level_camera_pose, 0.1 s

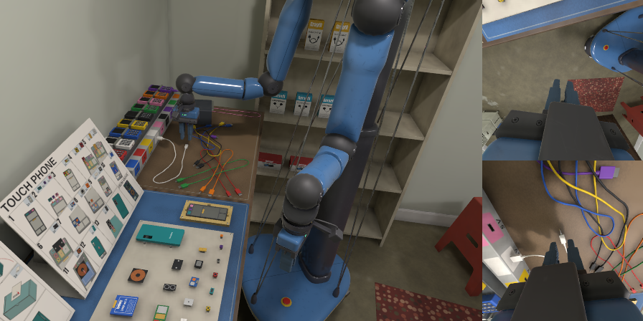R -162 738 1261, 0 100 0, 99 0 -13, 21. L 169 679 586, 0 100 0, 50 0 87, 13. Base. Camera 792, 4 55 83, 100 -8 0
R459685565500600500599500487021 L542670396500600500550500587013 B500500500

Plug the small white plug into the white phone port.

R459691563500600500600500494021
